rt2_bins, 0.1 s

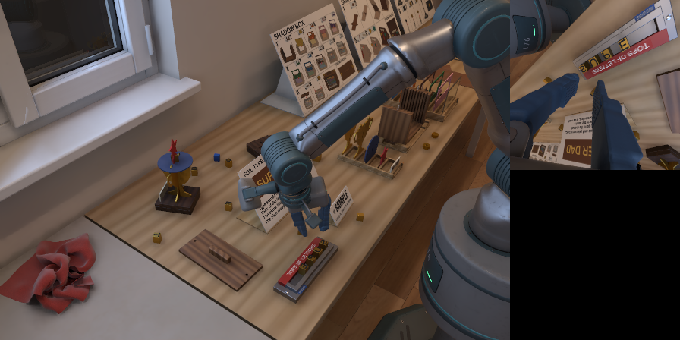R 493 132 87, -17 -29 -94, 94 22 -24, 27. Base. Camera 472 854 785, 15 -79 -60, -98 -18 -1

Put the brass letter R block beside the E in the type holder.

0 128 125 128 140 131 150 177 128 128 128
